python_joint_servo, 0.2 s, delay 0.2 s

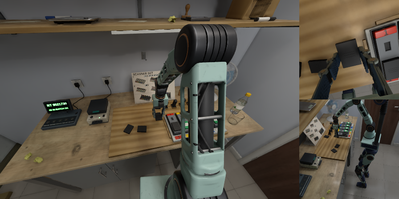R joints -3 27 3 112 -2 41 1, 481 39 118, 0 0 -100, 9 -100 0, 49. Torso joints 419. Base. Camera 4 131 703, 74 -4 -67, -5 -100 0
arm.servo_j([-0.045, 0.474, 0.046, 1.947, -0.029, 0.716, 0.017])
arm.gripper.move(0.049)
torso.move(0.419)
base.move(0.000, 0.000, 0.000)

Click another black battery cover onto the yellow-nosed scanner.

arm.servo_j([0.161, 0.396, 0.030, 2.055, -0.017, 0.685, -0.241])
arm.gripper.move(0.038)
